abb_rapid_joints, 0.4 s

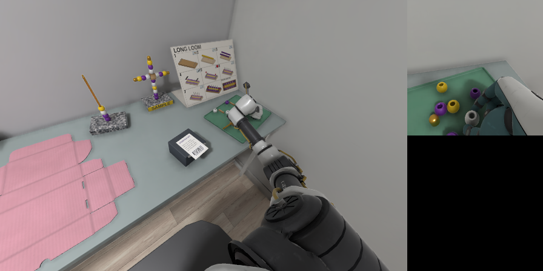R joints 23 48 81 -1 -84 125, 481 -680 33, 51 -29 -81, -49 -87 0, 10, tips 15 28 124, 15 63 125, 7 44 69, -9 40 62, -21 40 55. Torso joints 222. Base. Head -35 41. Camera 133 -54 534, 50 -43 -75, -57 -81 8
MoveAbsJ [22.5,47.9,81.4,-1.3,-83.7,124.5], vmax, fine, tool0;
g_MoveTo 10.3;
Set_thumb [15.2,28.3,124.3];
Set_index [15.5,63.5,125.5];
Set_middle [6.5,43.7,69.4];
Set_ring [-9.4,40.4,61.6];
Set_little [-21.0,39.6,55.4];
Set_torso [222.4];
Set_base [0.0,0.0,0.0];
Set_head [-35.5,41.3];

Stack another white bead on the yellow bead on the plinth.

MoveAbsJ [24.2,47.9,93.7,1.3,-90.1,116.6], vmax, fine, tool0;
g_MoveTo 0.0;
Set_thumb [15.2,31.8,123.3];
Set_index [15.5,60.0,124.5];
Set_middle [6.5,43.7,67.4];
Set_ring [-10.4,41.3,59.2];
Set_little [-21.1,40.6,54.0];
Set_base [0.0,-0.1,0.0];
Set_head [-35.6,41.4];
